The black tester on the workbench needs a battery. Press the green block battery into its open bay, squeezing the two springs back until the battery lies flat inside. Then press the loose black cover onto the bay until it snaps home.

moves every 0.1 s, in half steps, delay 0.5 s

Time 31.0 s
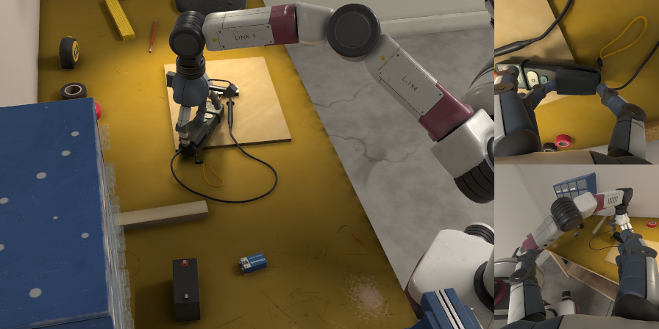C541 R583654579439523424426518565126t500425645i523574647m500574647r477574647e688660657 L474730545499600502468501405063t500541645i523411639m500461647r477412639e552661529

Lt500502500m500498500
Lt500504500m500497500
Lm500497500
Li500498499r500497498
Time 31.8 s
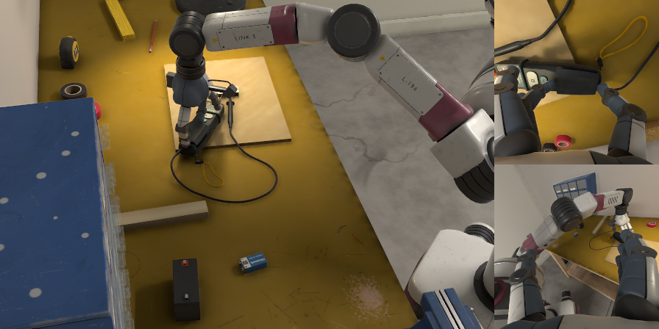C541 R583654579439523424426518565126t500425645i523574647m500574647r477574647e688660657 L474730545499600502468501405067t500543645i523411639m500459647r477412639e552661529

L504496511503500500500r500495496
L508498522r500497497
L509498530504500498500i500498499
L511496534505500497500r500499499
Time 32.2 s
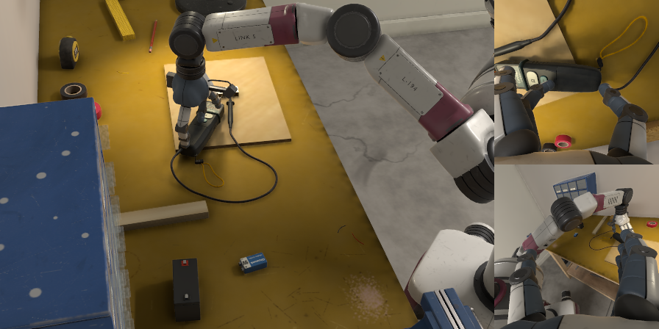C541 R583654579439523424426518565126t500425645i523574647m500574647r477574647e688660657 L474730545499600502468501405071t500545645i523405635m500457647r477406636e552661529

L511496534508500496500
L513496536509500495500
L511496531509500495500
L507498523508500496500
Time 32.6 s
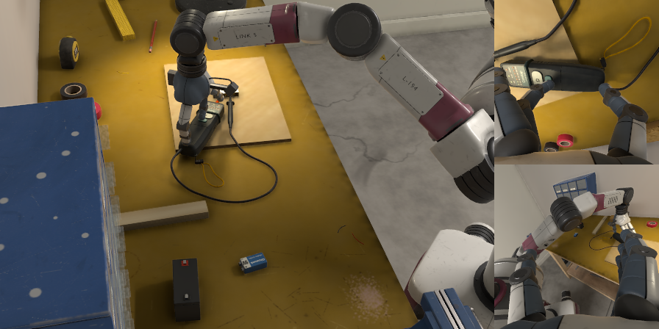C541 R583654579439523424426518565126t500425645i523574647m500574647r477574647e688660657 L475729547499600503468503405071t500545645i523399630m500457647r477399630e553661529

L504498514
hold
hold
hold
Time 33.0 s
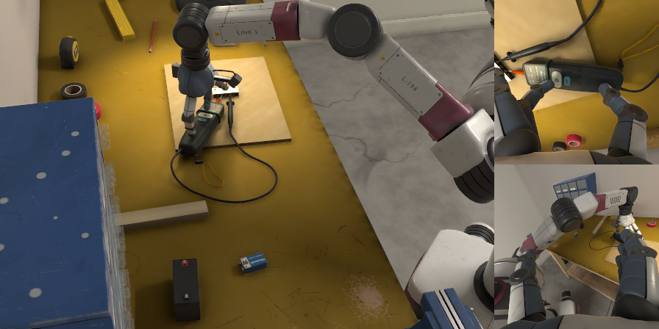C541 R583654579439523424426518565126t500425645i523574647m500574647r477574647e688660657 L478728555502600508468508406071t500545645i523397629m500457647r477398629e553661530

L500508500
L499514502
L499518502
L497522500
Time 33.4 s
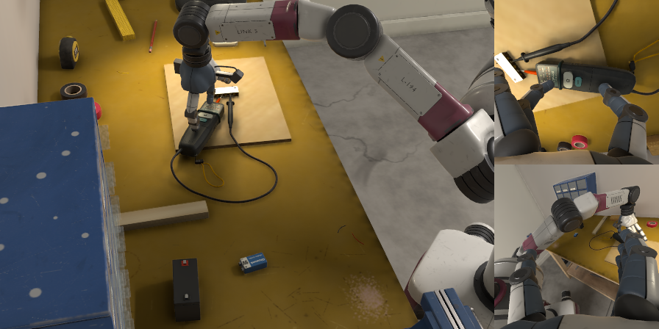C541 R583654579439523424426518565126t500425645i523574647m500574647r477574647e688660657 L479728558504599512468512406071t500545645i523397629m500457647r477397629e553661530

L497530500
L499536502e495514509
L499540502
L498546503
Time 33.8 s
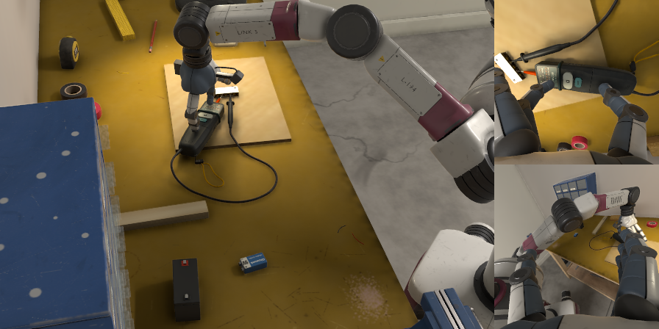C541 R583654579439523424426518565126t500425645i523574647m500574647r477574647e688660657 L479729558503599511468512406071t500546645i523397629m500457647r477397629e553662530

Lt500502502
hold
Lt500503503
L497542500
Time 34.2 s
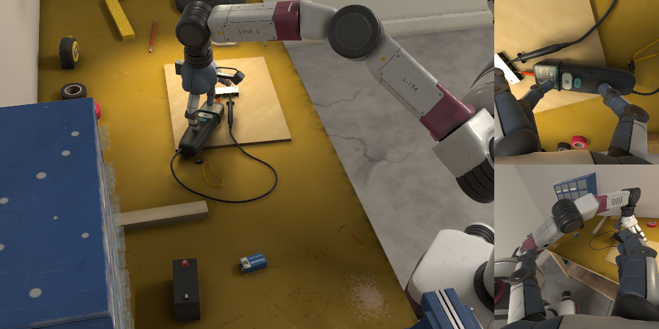C541 R583654579439523424426518565126t500425645i523574647m500574647r477574647e688660657 L479729558502600509468509406070t500544644i523397629m500457647r477397629e553663531

L497542500t500503504
Le483492476
Le478482460
Lt500504503e471480449
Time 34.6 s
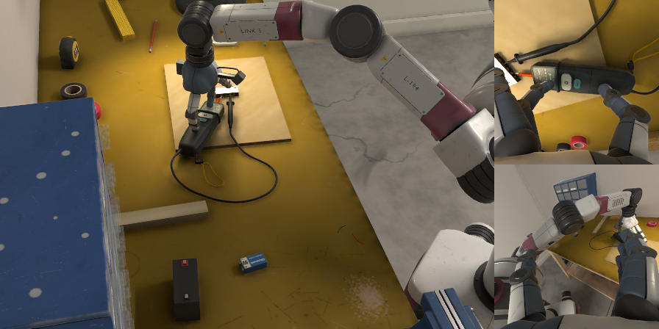C541 R583654579439523424426518565126t500425645i523574647m500574647r477574647e688660657 L479730558500600506468506405070t500544643i523397629m500457647r477397629e553664532

Le468484447
Le466488443
Le465492441
Lt500504502e464496439
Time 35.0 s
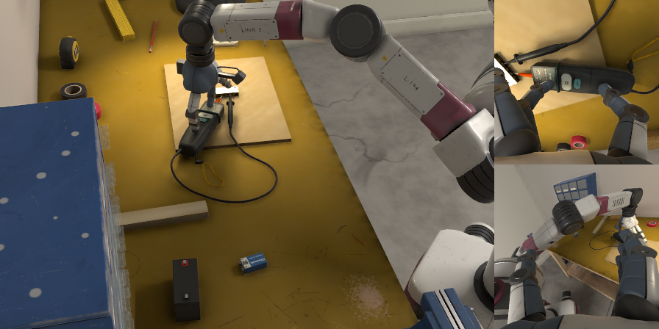C541 R584654580439523424426518565126t500425645i523574647m500574647r477574647e687660657 L479730558500600506468505405070t500544644i523397629m500457647r477397629e553663532

Le462502439
Le463506437
Lt500504502e461512436
Le463516435
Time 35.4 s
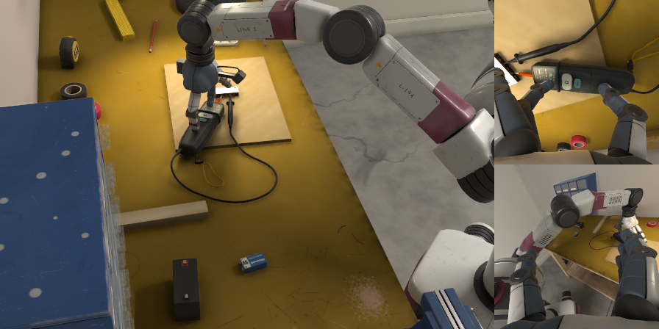C541 R584654579439523424426518565126t500425645i523574647m500574647r477574647e688660657 L479729558500600506468505405071t500545645i523397629m500457647r477398629e550659524

Lt500504502e458524436
Le460528441
Le462532442
Lt500504501e460538441
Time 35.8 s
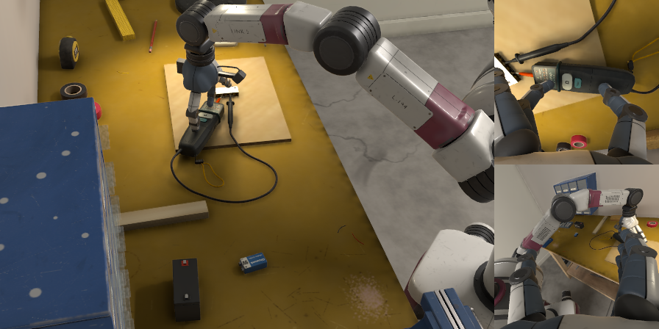C541 R584654579439523424426518565126t500425645i523574647m500574647r477574647e688660657 L479729558500600506468506405071t500545645i523397629m500457647r477398629e545658515

Le462542442
Le463546447
L496546499e465552447
Le466556450
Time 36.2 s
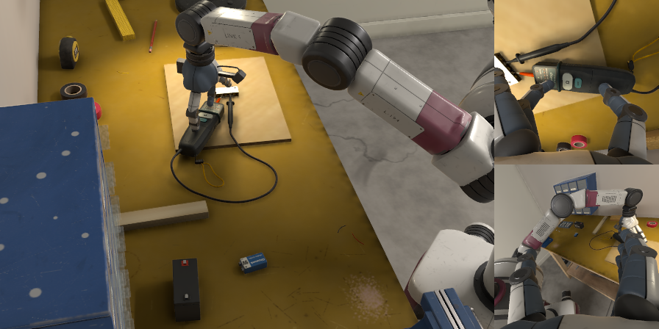C541 R584654579439523424426518565126t500425645i523574647m500574647r477574647e688660657 L479729558500600506468506405072t500546645i523398629m500457647r477398629e540660507

Le469558452
Le471560456
L495542496t500502501e475558460
L495530496e482542468
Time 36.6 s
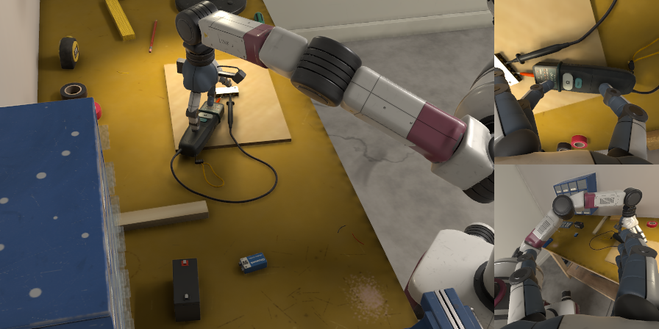C541 R584654579439523424426518565126t500425645i523574647m500574647r477574647e688660657 L479729558500600506468506405072t500546645i523397629m500457647r477398629e535665500

L495518496
L495506496t500502501
L498490496t500502501
L501464496508500499500
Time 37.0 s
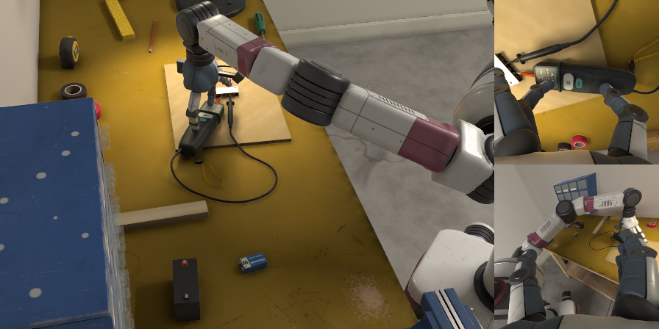C541 R584654579439523424426518565126t500425645i523574647m500574647r477574647e688660657 L479729559501600506468506406073t500547645i523398629m500457647r477398629e531673496

L509440495508500503500t500499500
L527434486509498515500t500498499
L544442474510496526500
L553446468512496533500e520460381
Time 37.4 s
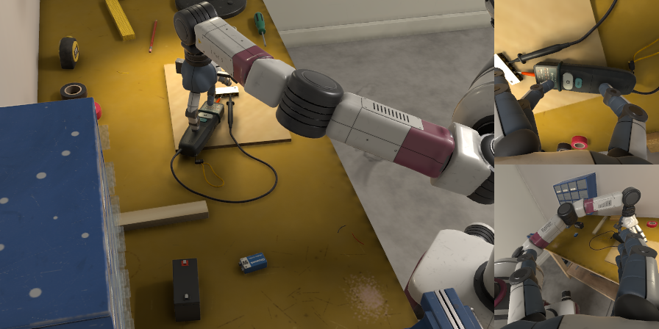C541 R583654579439523424426518565126t500425645i523574647m500574647r477574647e688660657 L479729558502600508468509406072t500546645i523397629m500457647r477398629e530676494

L554450471512496533500e519480395
L534472483507498521500e510498439
L512496494e501504483
Le499502502
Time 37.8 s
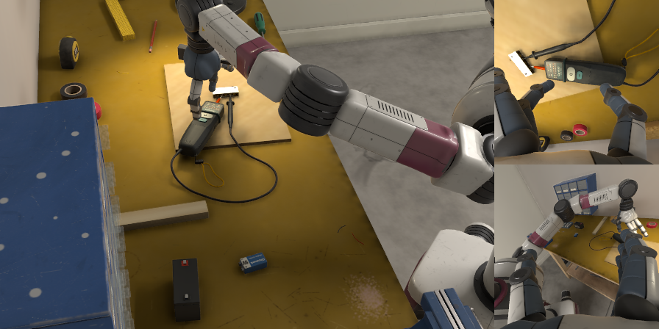C541 R583653579439523424426518565126t500425645i523574647m500574647r477574647e688660657 L481717557498599514468512406073t500547646i523398629m500457647r477398629e531669486

L499508502500500497500
hold
hold
hold
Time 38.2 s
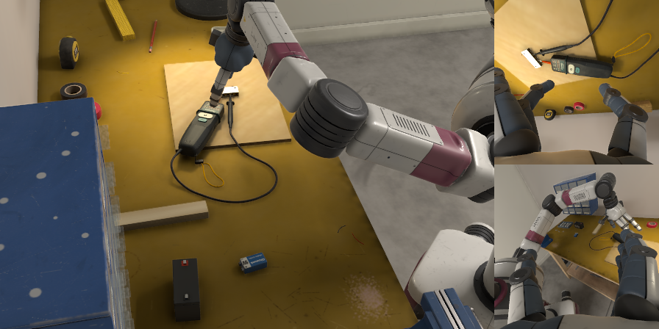C541 R583653579439523424426518565126t500425645i523574647m500574647r477574647e688660657 L491706551475595521468513406072t500546645i523397629m500457647r477398629e535663466

L499506502
L499508502
hold
L498508503
